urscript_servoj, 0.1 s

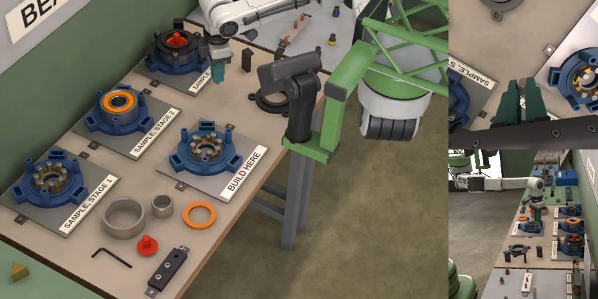R joints 63 100 -98 112 96 -79 3, 824 -140 131, 0 -1 -100, -71 71 -1, 13. Torso joints 408. Base. Camera 91 1066 1364, 35 -59 -73, -86 -51 0
servoj([1.0973, 1.7382, -1.7165, 1.9528, 1.6679, -1.3797, 0.0470])
rq_move(221)
set_torso([0.408])
set_base([0.000, 0.000, 0.0000])

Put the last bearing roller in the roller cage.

servoj([1.0402, 1.7325, -1.7341, 2.0500, 1.6398, -1.3551, 0.2008])
rq_move(231)
set_torso([0.406])
set_base([0.000, 0.000, 0.0001])
